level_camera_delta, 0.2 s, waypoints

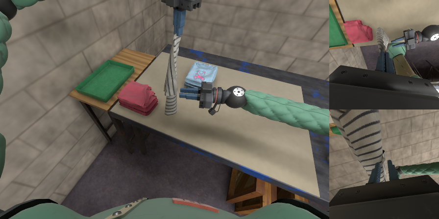R 75 437 431, -97 10 21, -21 0 -98, 21. L 44 214 495, -1 100 0, 72 0 -70, 2. Base. Head 0 52. Camera 1521, 0 79 62, 100 0 0

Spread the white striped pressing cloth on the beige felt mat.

R474504509500498500500 L500500501500499500498 B500500500
